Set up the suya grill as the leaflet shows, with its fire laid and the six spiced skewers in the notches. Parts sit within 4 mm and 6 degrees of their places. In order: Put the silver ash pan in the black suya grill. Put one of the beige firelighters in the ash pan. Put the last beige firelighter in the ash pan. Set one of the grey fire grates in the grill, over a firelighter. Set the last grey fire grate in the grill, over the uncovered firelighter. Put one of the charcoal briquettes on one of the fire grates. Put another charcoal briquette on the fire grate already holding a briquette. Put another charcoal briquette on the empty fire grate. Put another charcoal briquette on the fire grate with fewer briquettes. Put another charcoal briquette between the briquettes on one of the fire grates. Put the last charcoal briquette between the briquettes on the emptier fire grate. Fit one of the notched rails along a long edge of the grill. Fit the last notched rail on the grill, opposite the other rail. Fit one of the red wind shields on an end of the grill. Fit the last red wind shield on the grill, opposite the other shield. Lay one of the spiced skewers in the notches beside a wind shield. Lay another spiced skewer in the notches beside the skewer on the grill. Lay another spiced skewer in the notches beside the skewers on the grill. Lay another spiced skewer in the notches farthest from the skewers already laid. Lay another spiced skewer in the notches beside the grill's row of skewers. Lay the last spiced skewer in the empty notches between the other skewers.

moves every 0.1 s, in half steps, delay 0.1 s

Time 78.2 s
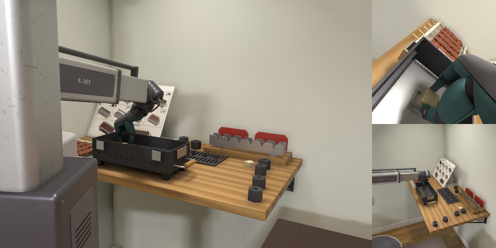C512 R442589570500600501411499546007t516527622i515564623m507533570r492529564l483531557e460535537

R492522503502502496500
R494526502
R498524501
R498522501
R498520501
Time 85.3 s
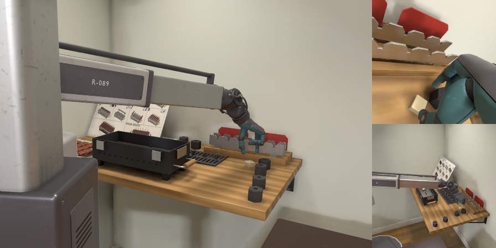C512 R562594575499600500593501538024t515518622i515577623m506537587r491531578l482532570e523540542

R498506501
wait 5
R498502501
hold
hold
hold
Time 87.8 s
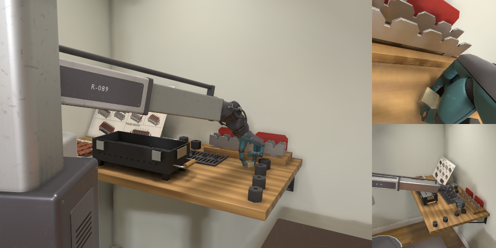C512 R562604574500600500592500539012t515524622i515565622m506537587r491531578l482532570e522549541

Rt501505499i501498500m500499499r500500498l501500500
Rt501511497i501491498m500498496r501499496l501499497
Rt501516495i502485497m500498496l502499496
Rm500498496r500499496l502499496
Ri502486497m500498496r500499496l502500496
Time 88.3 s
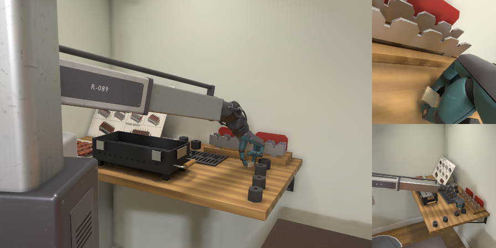C512 R562604574500600500592500539008t515527621i515565623m506535583r492530575l483531567e522549541

Rm500499496r500499496l501499496
Rm501499496r500499496l501499496
Rm501499496r500499496l501499496
Rm500499496r500499496
R498492501m500499496r500499496l500500498
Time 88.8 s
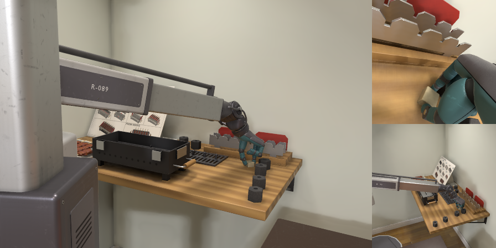C512 R562604574500600500592500539006t515527621i515565623m507533577r492529570l484530560e522549541

R496480501m500499496r500499496
R482466496500498500500
R464456490500496500500m500500497r500500497l500501499
R438450482500490500500
R420450479500484500500
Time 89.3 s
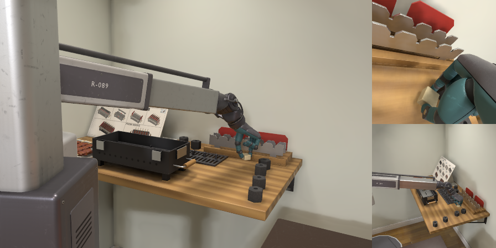C512 R556595572500600500591500541006t515527621i515565623m507532572r492528566l483530557e519542539

R412454478500480500500m500500498r500501497
R408460476498478501500
R406460474498478501500
R408462476500478500500
R405462475500478500500
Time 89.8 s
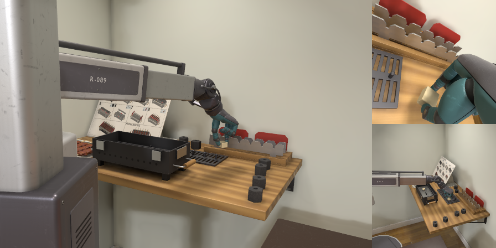C512 R532582566501600500582499558006t515527621i515565623m507532570r492529564l483531557e498531528

R408462476500478503500
R406462477500478503500
R408464476498478501500
R405468475498478501500
R405474475500478503500
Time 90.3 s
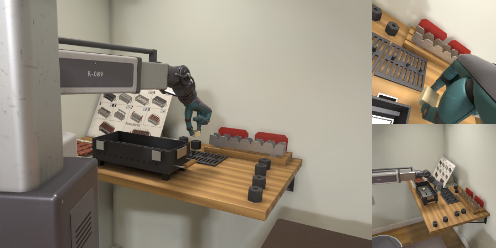C512 R506571559501600500568499573006t515527621i515565623m507532570r492529564l483531557e478521516

R402488475500478503500
R405506475498478501500
R416538480500478500500
R434564483501480502500
R457580490500484503500
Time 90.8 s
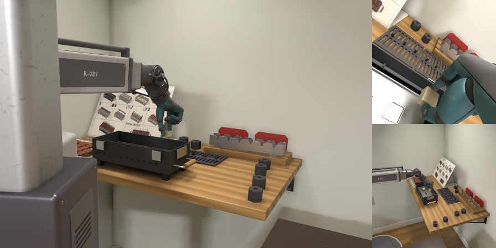C512 R481574552501600500552499585006t515527621i515565623m507532570r492529564l483531557e459520505

R478580494500490503500
R492564499
R497540500
R500520500
hold
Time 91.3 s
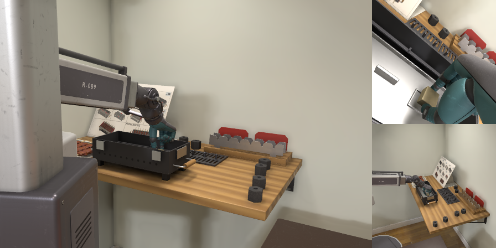C512 R477589551500600500547500588006t515527621i515565623m507532570r492529564l483531557e456534503

hold
hold
R501512504502500499500
R502522506503500498500
R502526506
R502524503
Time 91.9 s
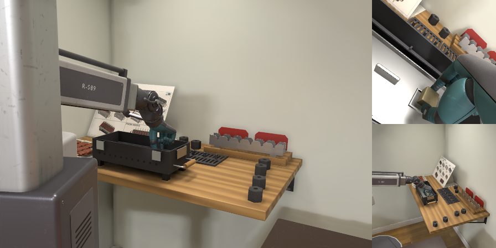C512 R477591552501600501547498588006t515527621i515565623m507532570r492529564l483531557e456536503

R501522502
R500518500
R500512500
hold
hold
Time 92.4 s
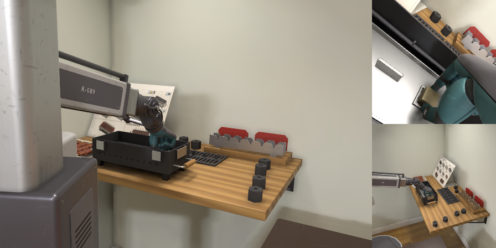C512 R477595552501600502547498588006t515528621i515565623m507532570r492529564l483531557e456540503

R501502502
hold
R500504500
hold
R500502500
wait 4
Rt501506499i501492499r500500499
Rt500501500i500501500r500501500l500501500
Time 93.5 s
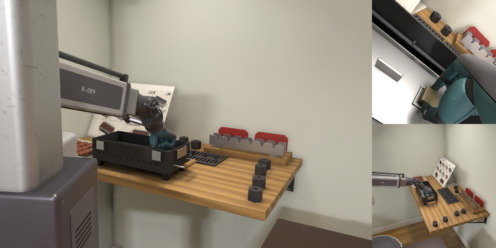C512 R477595552501600502547498588006t515527621i515565623m507532570r492529564l483531557e456540503

Rt500500499r499500500l499500500
Rt500500499r500500499l500499500
Rt500499500i500501500r500499500l501500500
Rt500499500l501500500
Rt500495500i500505500m500500501r500500501l500500501
